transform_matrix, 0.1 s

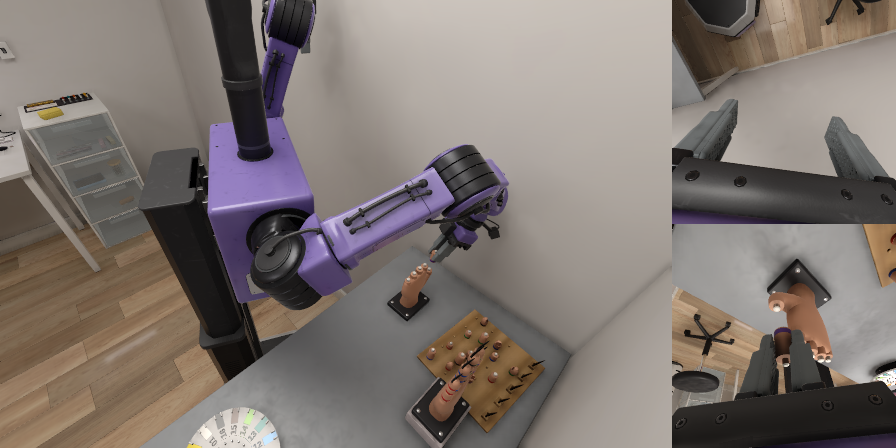R 490 -72 176, -41 7 -91, -18 -98 0, 18. L 250 501 597, 0 0 -100, 0 100 0, 94. Base. Camera 45 -566 816, 22 72 -66, 96 -28 1
right matrix: 0.897 -0.176 -0.405 0.490 -0.161 -0.984 0.069 -0.072 -0.411 0.003 -0.912 0.176; gripper: 0.018
left matrix: -1.000 0.000 0.000 0.250 0.000 1.000 0.000 0.501 0.000 0.000 -1.000 0.597; gripper: 0.094
base: 0.000 0.000 0.000

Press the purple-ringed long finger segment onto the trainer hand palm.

right matrix: 0.897 -0.187 -0.401 0.492 -0.169 -0.982 0.078 -0.067 -0.409 -0.002 -0.913 0.166; gripper: 0.000
left matrix: -1.000 0.000 0.000 0.250 0.000 1.000 0.000 0.500 0.000 0.000 -1.000 0.598
